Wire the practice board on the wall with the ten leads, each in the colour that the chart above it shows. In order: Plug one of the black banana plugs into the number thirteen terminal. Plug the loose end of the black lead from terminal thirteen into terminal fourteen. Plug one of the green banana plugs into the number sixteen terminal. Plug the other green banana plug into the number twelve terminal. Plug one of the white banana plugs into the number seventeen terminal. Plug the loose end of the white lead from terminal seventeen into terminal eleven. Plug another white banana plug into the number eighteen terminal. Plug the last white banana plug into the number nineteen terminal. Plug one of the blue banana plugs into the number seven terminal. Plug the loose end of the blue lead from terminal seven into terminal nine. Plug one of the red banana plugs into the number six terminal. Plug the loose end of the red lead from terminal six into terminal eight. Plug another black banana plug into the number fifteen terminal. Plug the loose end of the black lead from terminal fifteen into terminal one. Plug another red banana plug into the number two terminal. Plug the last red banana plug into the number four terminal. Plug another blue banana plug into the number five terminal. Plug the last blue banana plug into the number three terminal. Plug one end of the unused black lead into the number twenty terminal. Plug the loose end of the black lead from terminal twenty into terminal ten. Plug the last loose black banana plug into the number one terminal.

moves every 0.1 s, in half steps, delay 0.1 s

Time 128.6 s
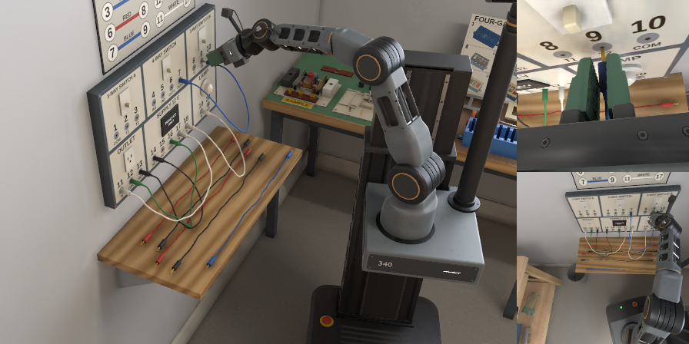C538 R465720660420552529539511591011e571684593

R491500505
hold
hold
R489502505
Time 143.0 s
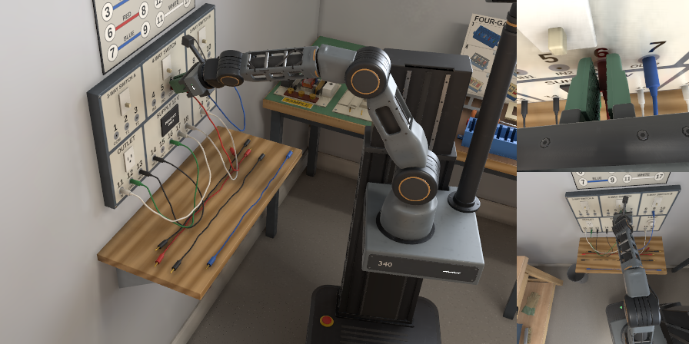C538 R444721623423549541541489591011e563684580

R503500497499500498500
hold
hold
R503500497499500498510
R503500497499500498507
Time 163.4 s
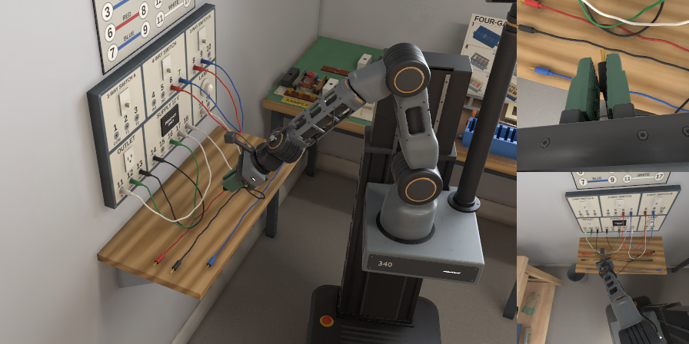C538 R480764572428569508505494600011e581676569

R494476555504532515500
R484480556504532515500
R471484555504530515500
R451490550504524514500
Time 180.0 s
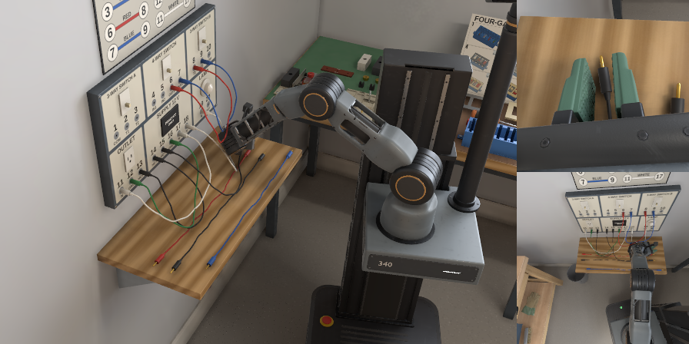C538 R490794668516553583598500481020e540713598

hold
hold
hold
hold
R496508501500492500488
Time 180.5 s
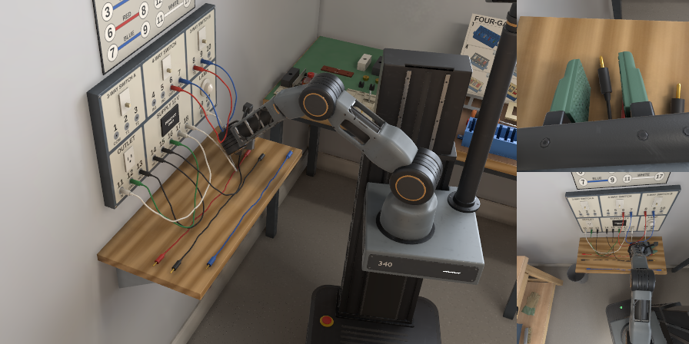C538 R490794668516553583598500481030e540713598

R494516502500488500500
R496522501500492500500
R498524501
R498520501
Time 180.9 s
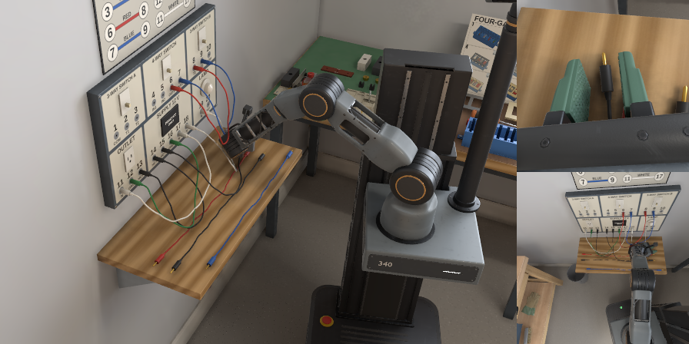C538 R489797668512553584599500486028e540714599

R500514500
R502510499
hold
R500506500500500500482
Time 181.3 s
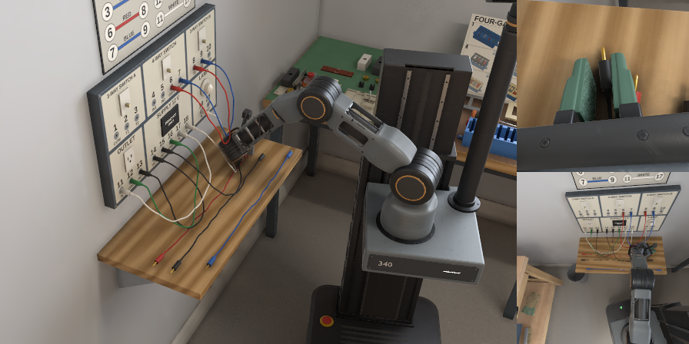C538 R489799668511553584599500487018e539716599

hold
hold
hold
hold
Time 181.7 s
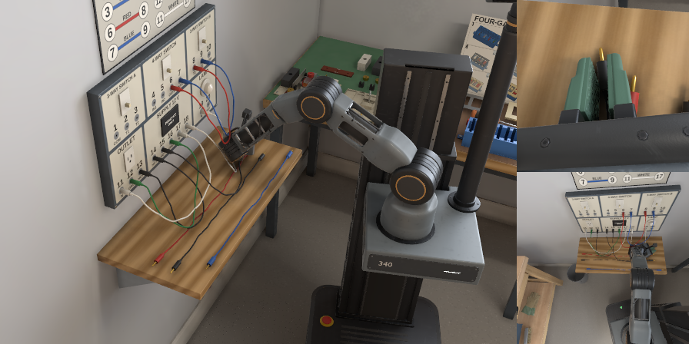C538 R489799668511553584599500487011e539716599

hold
hold
R499506498
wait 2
R501478498
R506454492498498499500
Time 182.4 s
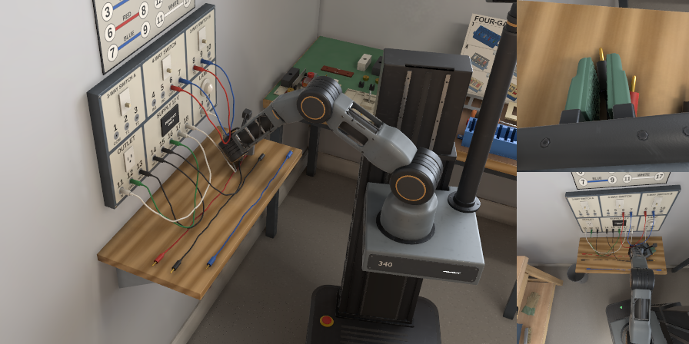C538 R489799668511552584599500487011e539716599

R530448467494494491500
R559466441489492482500
R576482430485490475500
R585492430484490471500
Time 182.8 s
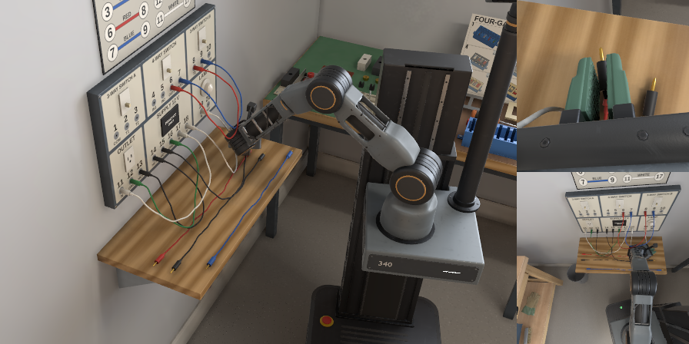C538 R495791661511556582599493491011e545704595

R588490433484490473500
R581484433483488476500
R545470422487480483500
R503460410491472490500
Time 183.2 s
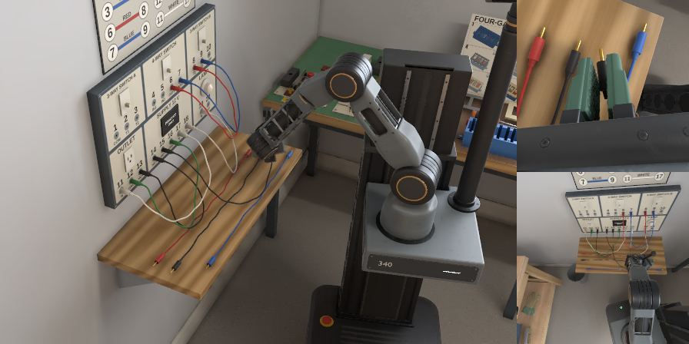C538 R513788646516563576596473502011e555692588

R473456406493468496500
R459454408494468500500
R450454408494466502500
R448454408494466502500
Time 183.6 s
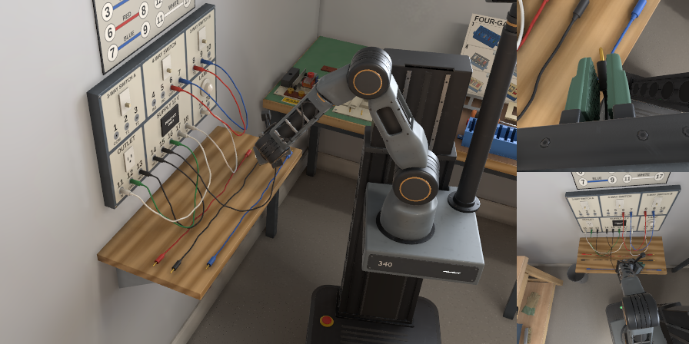C538 R510779626501566575592470525011e565683577

R451454410495466503500
R451454410495466505500
R448452408495466505500
R446450409495468505500
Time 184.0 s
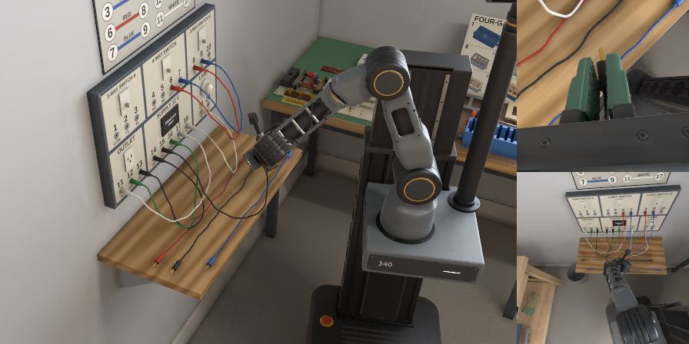C538 R499769606481569570583474549011e573679570

R449446410494470508500
R450442414494470510500
R449438418494470510500
R450436420495472512500
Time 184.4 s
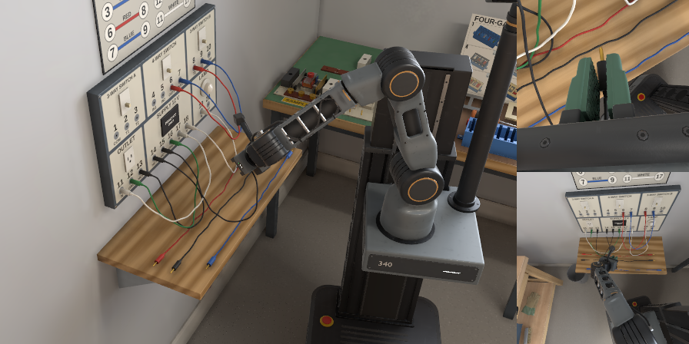C538 R488757587462570561571480568011e578677566

R450434420497474511500
R450432422497474511500
R449432425495476512500
R447430427495476514500
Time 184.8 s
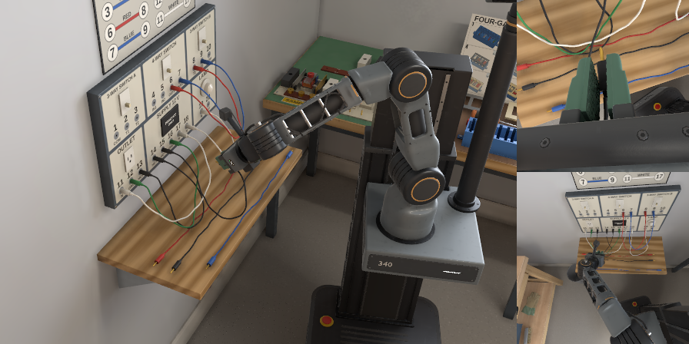C538 R477742569445568549557487581011e580677564

R438432438495478514500
R427434453496484516500
R416440479498490515500
R405448503500494515500
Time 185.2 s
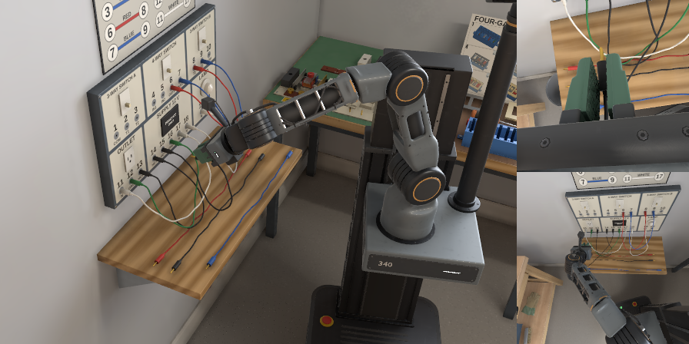C538 R463727556432563538545495589011e576678561

R400460521499498513500
R396472528499500513500
R397490526501498510500
R402506522502498508500
